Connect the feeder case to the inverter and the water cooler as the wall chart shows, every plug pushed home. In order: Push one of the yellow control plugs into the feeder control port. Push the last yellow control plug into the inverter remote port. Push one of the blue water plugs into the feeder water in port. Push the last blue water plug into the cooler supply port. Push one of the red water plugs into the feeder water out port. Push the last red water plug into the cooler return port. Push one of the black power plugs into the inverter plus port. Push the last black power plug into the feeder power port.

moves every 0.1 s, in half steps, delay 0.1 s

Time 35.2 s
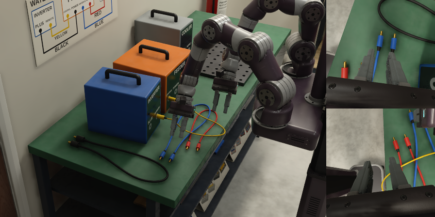C534 R557753616479578441406501534034e599644648 L513769594480581445406500534026e546659606

L486548452
L487546455500502500500
L490542464
L495536475
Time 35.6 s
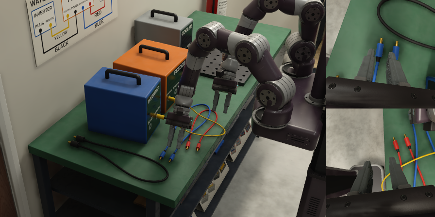C534 R557753616479578441406501534034e599644648 L510778584480581445406501535026e540667603

L497524486
L500516494
L501510498502500501500
L501508498
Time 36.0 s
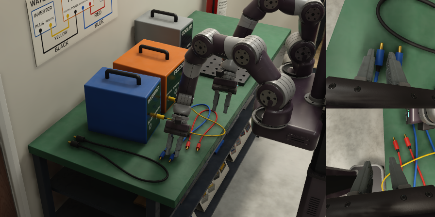C534 R557753616479578441406501534034e599644648 L509784582480581445406500535026e538671602

hold
L503500499
hold
hold
R503498499500500500492 L503498499500500500474
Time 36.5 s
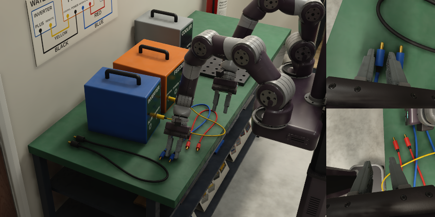C534 R557753616479578441406501534034e599644648 L509785582479581445406500535026e538671602

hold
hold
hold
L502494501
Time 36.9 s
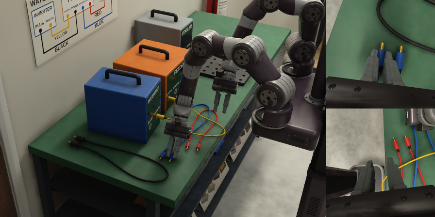C534 R557753616479578441406501534026e599644648 L509785581480581445406500535014e538671602

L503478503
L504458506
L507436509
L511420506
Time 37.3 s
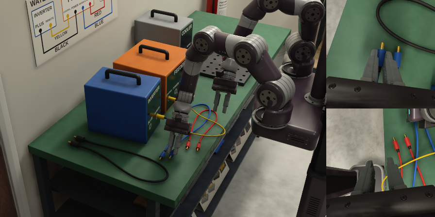C534 R557753616479578441406501534026e599644648 L510775583479581446407500535016e541664601

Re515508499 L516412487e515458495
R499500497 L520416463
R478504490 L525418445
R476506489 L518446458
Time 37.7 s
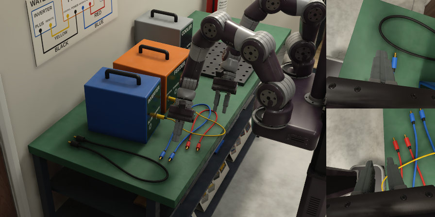C534 R554754615479578441406501534026e599646647 L514758576479581446406499535000e547648594

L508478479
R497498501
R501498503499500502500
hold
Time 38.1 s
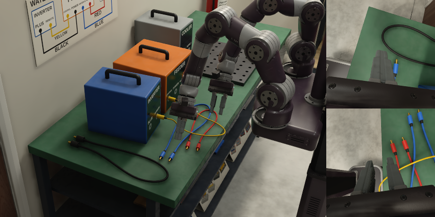C534 R553754615479578441406500534026e598647647 L514757575480581445406500535000e548645593

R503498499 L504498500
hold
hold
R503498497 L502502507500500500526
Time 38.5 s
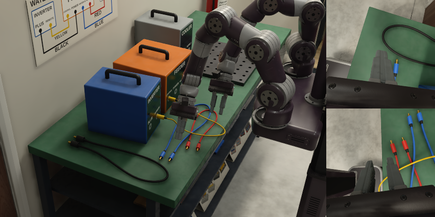C534 R553754614479578441406500534026e598647647 L514757575480581445406500535000e548645593

R508498478 L502518539500502500500
R516496452 L502538575500504500500
R523496427 L501548594499504502500
R526494412e516496452 L502546592499504502500
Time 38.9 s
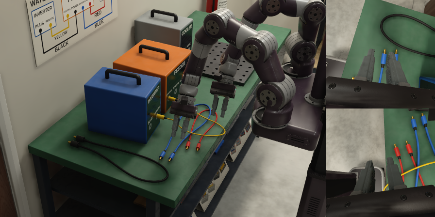C534 R556754606479578441406500534026e600647642 L514764588478581445407500537026e547653602

R527494403e514494450 L504530559
R527494403 L502512522
R524494419
R518494440
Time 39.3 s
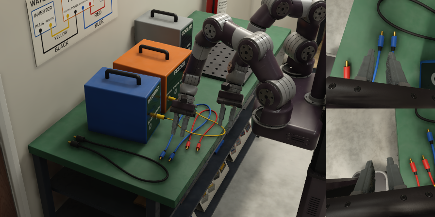C534 R560753587479578442406500534026e603646633 L514768595478580445407500538026e548658608

R511496470
hold
hold
hold
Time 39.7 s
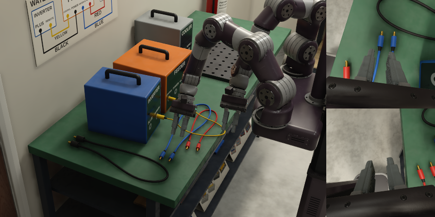C534 R561753583479578441406500534026e604646631 L514768595478581445407500538026e548658608

L493518478
L486540458500498500500
R501498498 L482550451
L485548454503498499500
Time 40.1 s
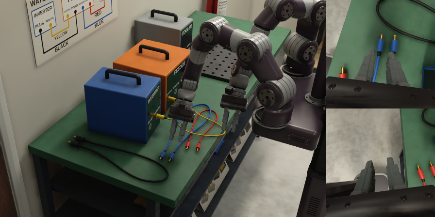C534 R561752583479578441406500534026e604646631 L511776587479581445407500537026e543663605

L488544464
L493538474
L499526487
L500516494
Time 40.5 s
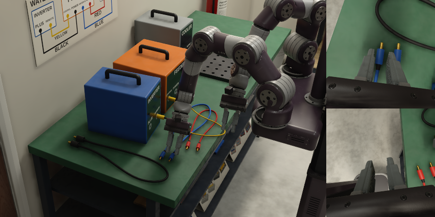C534 R561752583479578441406500534026e604646631 L509783583479581446407500536026e538669603

L501510498
L500508500
hold
hold
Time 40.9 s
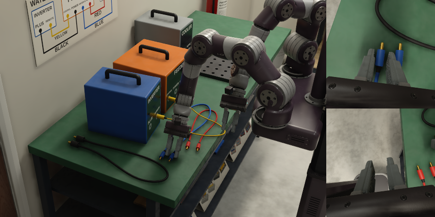C534 R561752583479578441406500534026e604646631 L509785583479581446407500536026e538671603

hold
L503498499500500500474
hold
hold
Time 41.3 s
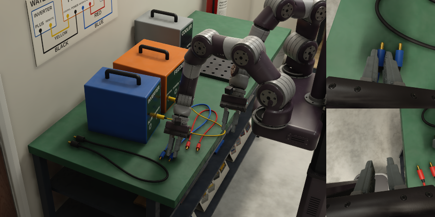C534 R561752583479578441406500534026e604646631 L509785583479581446407500536014e538671603

hold
L500490494
L498476482
L495458468
L491444454
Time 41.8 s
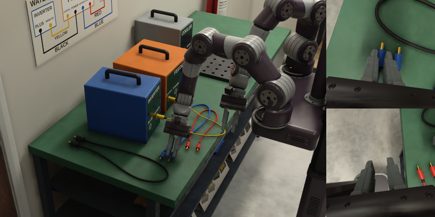C534 R561752583479578441406500534026e604646631 L508780579479582446407500537014e538666600

R489502502 L486444439497502501500
R462510509502502501500 L481454425497506501500
R434516516 L476464414497508501500
R411522522 L474470409497508501500
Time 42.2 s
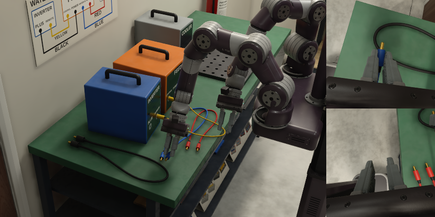C534 R552755586479578442406500535026e598648631 L503770562476581447409500540014e537657587

R398526526 L475470407495510502500
R393526529 L476470410495510502500
R395524529 L481472420497508501500
R395524529 L487478438497506501500
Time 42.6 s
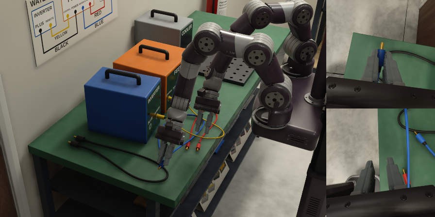C534 R529761591479579442406501535026e582657633 L498765544473580447411500546014e537653573

R395524529 L493484461497504501500
R395524531 L497492484
R407522527
R428516520
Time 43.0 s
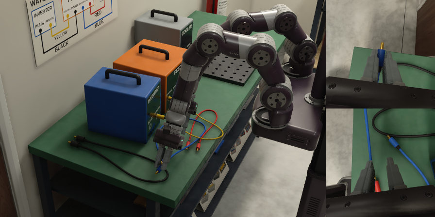C534 R511766596479578442406501534026e569668636 L497763541472580447412500547014e537652569

R455510513
R481502506
hold
hold
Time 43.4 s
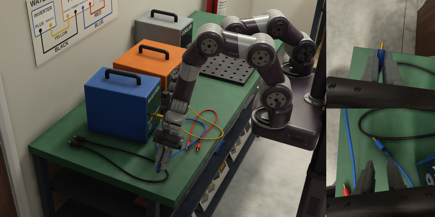C534 R504767598478578442406500535026e566672637 L497763541472580447412500547014e537652569

R502498501500502500500
hold
hold
hold
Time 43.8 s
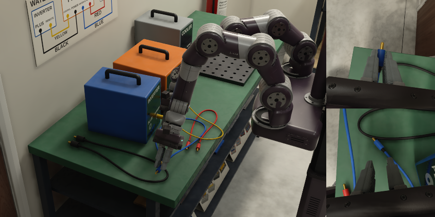C534 R504767598478578442407500536026e566672637 L497763541472580447412500547014e537652569

hold
R504496500 L504496501
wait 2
R504498501
hold
R503500499500498500506
R496514482500496500500
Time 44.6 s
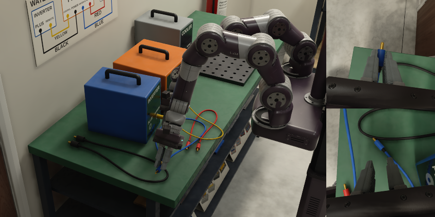C534 R505767598478578442407500536026e566672637 L497763541472580447412500547014e537651569

R489530462499492502500
R484538451499490502500
R484540451499490502500
R485538454499492502500
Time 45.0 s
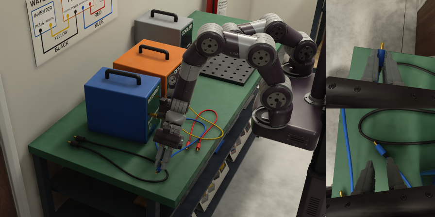C534 R502774590482578441405500530026e563683632 L497763541472580447412500547014e537651569

R486536458499492502500
R489534466
R494532476
R499524487499500502500
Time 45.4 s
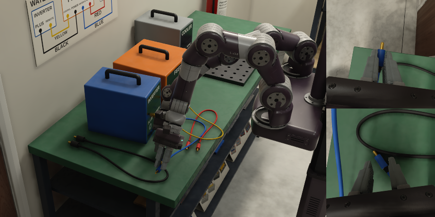C534 R499783582485578440403500525032e561694628 L497763541472580447412500547014e537651569

R500514494
R501508498
R501506498
hold
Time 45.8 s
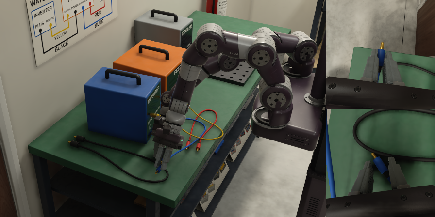C534 R498785581484578440403500525032e561697628 L497763541472580447412500547014e537651569

hold
hold
hold
R504500501500500500468
hold
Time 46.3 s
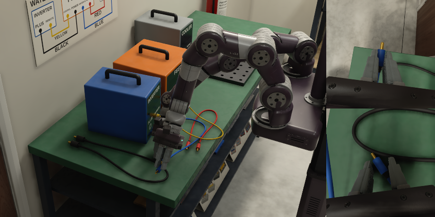C534 R498786581484578440403499525029e561697628 L497763541472580447412500547014e537652569

hold
hold
R503490499 L502488494500502500500
R503472497503502499500 L498474482500504500500
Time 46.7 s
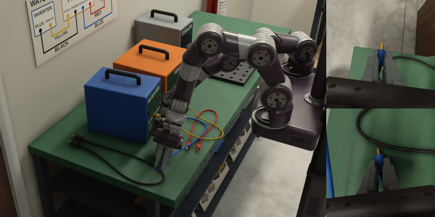C534 R498786581484578440403500525014e561697628 L497763541472580447412500547014e538651569

R503448491503506499500 L494460470500506500500
R504430484503508499500 L493448461499508502500
R502420473503512499500 L493440455499510502500
R498414461503518499500 L493434455500512500500
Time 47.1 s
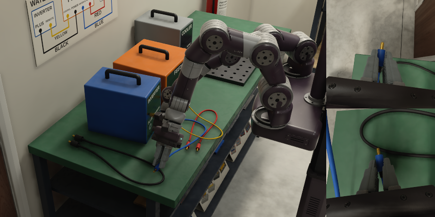C534 R498775578482579442405500530014e563684625 L495755534468580449415500552014e543643563

R494412453503524499500 L493430457500512500500
R494410453501526498500 L495428462500514500500
R496406460500526500500 L497424467500516500500
R498402471500526500500 L500422472498516499500
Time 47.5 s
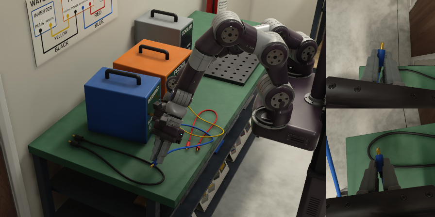C534 R496754568471580447412500548014e567670619 L494738524463580453421500561014e552633557

R500398483500526500500 L501420479497516501500
R501396492500524500500 L501418485499516502500
R502396501500524500500 L503416493500518500500
R502396505500524500500 L503416497500518500500
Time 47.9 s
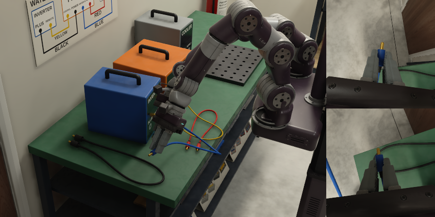C534 R495736565463580452421500561014e574655618 L493724521458580457428500569014e564623555

R503398514503522499500 L504420501500518500500
R505396521503522499500 L502424505500518500500
R505408521503518499500 L504434508500516500500
R504428518500514500500 L503446510500512500500
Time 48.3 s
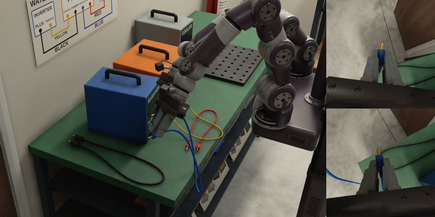C534 R495715568456580459432500573014e581643619 L494708521453580463438500578014e575616556

R503456514500510500500 L502464507500508500500
R504480508
L502496501
hold
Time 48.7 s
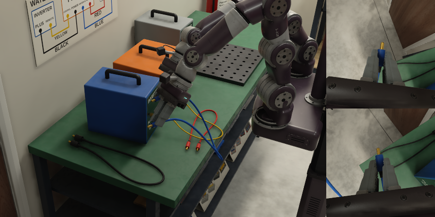C534 R496707570454580462436500577014e583640620 L494702522451580465442500581014e578615557

hold
hold
hold
L506498502
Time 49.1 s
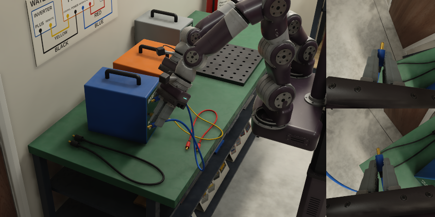C534 R496707570454580462436500577014e583640620 L494702522451580465442500581014e578615557

R504498501
hold
hold
hold
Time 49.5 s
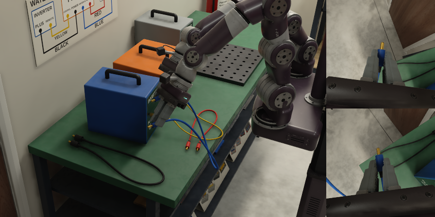C534 R496707570454580462436500577014e583640620 L494702522451580465442500581014e578615557

hold
hold
hold
hold
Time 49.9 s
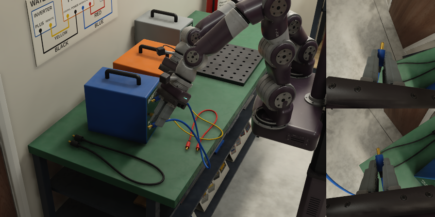C534 R496707570454580462436500577014e583640620 L494702522451580465442500581014e578615557

hold
hold
hold
hold
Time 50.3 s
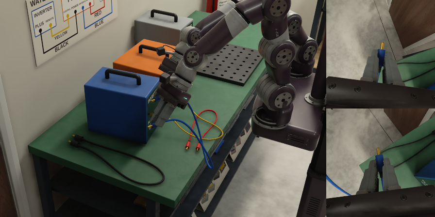C534 R496707570454580462436500577014e583640620 L494702522451580465442500581014e578615557

hold
hold
hold
hold
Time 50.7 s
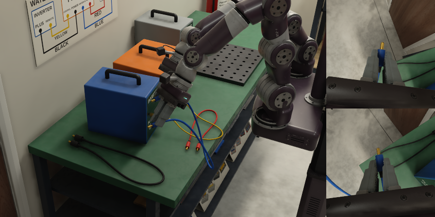C534 R496707570454580462436500577014e583640620 L494702522451580465442500581014e578615557

hold
hold
hold
hold
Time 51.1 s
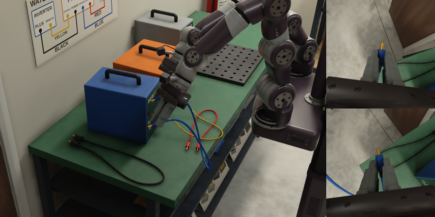C534 R496707570454580462436500577014e583640620 L494702522451580465442500581014e578615557

hold
hold
hold
hold
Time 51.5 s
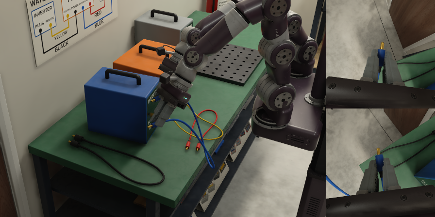C534 R496707570454580462436500577014e583640620 L494702522451580465442500581014e578615557

hold
hold
hold
B501496507
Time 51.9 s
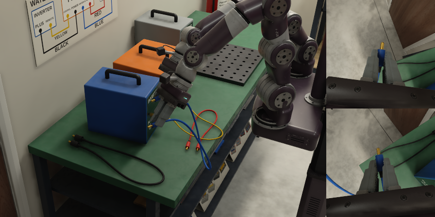C534 R496707570454580462436500577014e583640620 L494702522451580465442500581014e578615557

B504486523
L505496504 B508476541
R507496511 B511467555
B513462564
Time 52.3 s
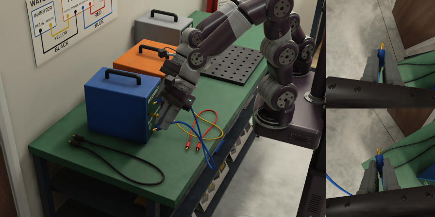C534 R499707565457580458430500572014e582640625 L502702518454580461435500576014e584615562

B513461566
B512465560
B510470550
B507480534
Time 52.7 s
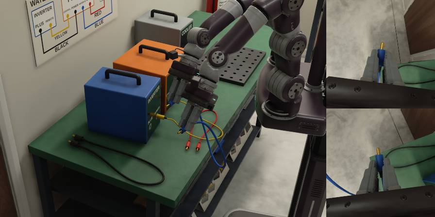C534 R509707561465580451419500558014e580640632 L520701514462580453423500563014e592615569

B503491516
hold
hold
hold
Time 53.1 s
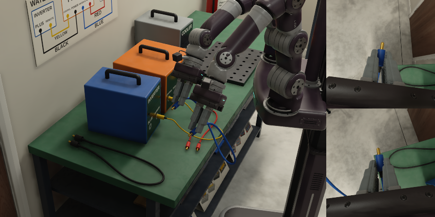C534 R511707558467580449416500554014e579640633 L524702512464580452420500560014e593615571

hold
hold
hold
hold
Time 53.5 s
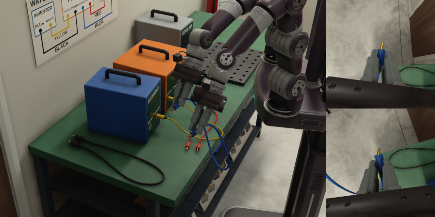C534 R511707559467580449416500554014e579640633 L524702512464580452420500560014e593615571

hold
hold
hold
hold
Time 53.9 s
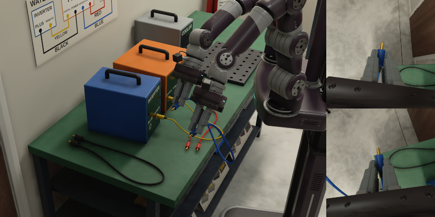C534 R511707558467580450416500554014e579640633 L524702512464580452420500560014e593615571

hold
hold
hold
hold
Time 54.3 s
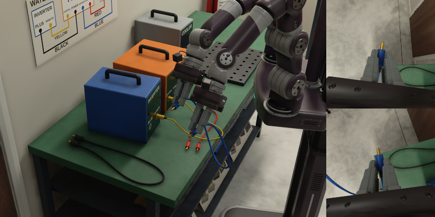C534 R511707558467580450416500555014e579640633 L524702512464580452420500560014e593615571

hold
hold
hold
hold
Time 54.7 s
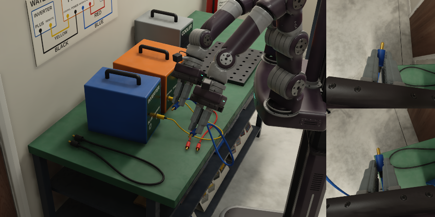C534 R511707558467580450416500555014e579640633 L524702512464580452420500560014e593615571

hold
hold
hold
hold
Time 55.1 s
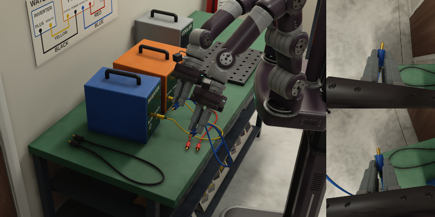C534 R511707558467580450416500554014e579640633 L524702512464580452420500560014e593615571

hold
hold
hold
hold
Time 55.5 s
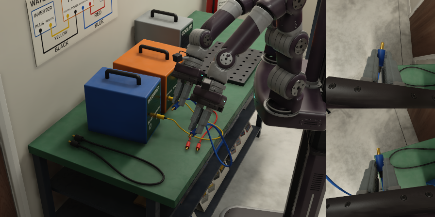C534 R511707558467580450416500555014e579640633 L524702512464580452420500560014e593615571

R506492530500504500500 L497492514500502500500
R509484561500510500500 L490488526500504500500
R513478592500516500500 L486484533500506500500
R515476610500518500500 L485484535500506500500
R514474616500520500500 L483484541500508500500
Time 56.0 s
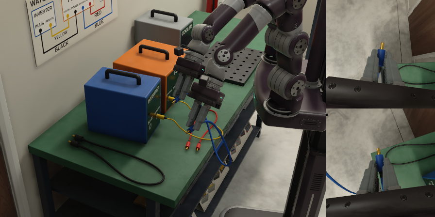C534 R512704571463579452421500561014e585631643 L521700517463580453422500562014e594615573

R514474616502520501500 L478482547499510502500
R514476616503520499500 L477480549501510503500
R514476618501520498500 L477480551502510501500
R516476619501520498500 L480484554500510500500
